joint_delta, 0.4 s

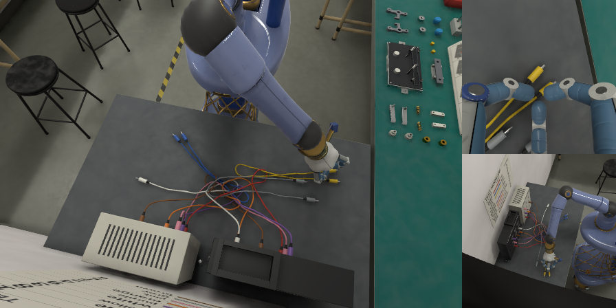R joints -5 60 47 106 -36 15 23, 380 419 47, -10 53 -85, 78 57 26, 14, tips 0 -15 132, 13 7 132, -13 8 133. Torso joints 574. Base. Camera 727 165 809, -39 -7 -92, -22 98 2

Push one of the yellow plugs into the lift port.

R496520490495493483492501t500500500i500500500m500501500 B500500500
